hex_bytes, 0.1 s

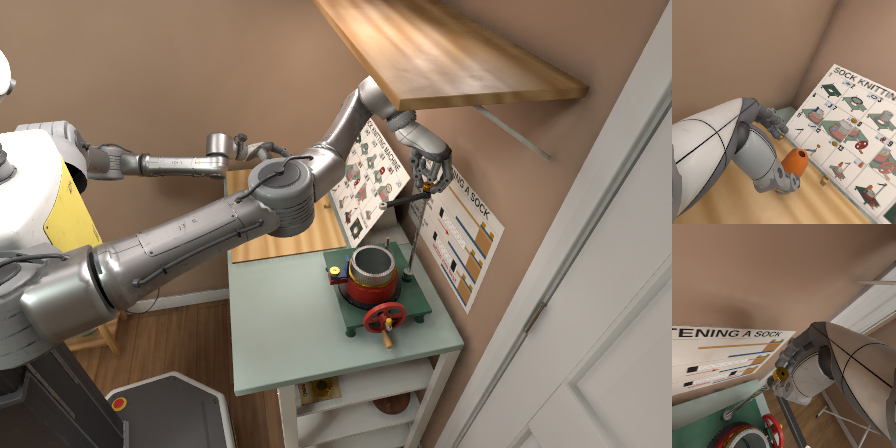R 229 515 734, 10 99 -8, 82 -13 -55, 18, tips 16 33 134, 26 68 135, 6 68 135, -11 44 62. L -146 762 1164, 78 57 -23, -29 0 -96, 68, tips 12 -9 133, 26 -93 135, 7 -93 135, -11 -43 71. Base. Camera 898, 3 66 75, 100 -4 0

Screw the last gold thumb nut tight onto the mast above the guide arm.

8057FF80A80181076AD1D8007D98068068137FF7FC80E800800800800800800800800800800581800800800800800800800800800800800800800800800
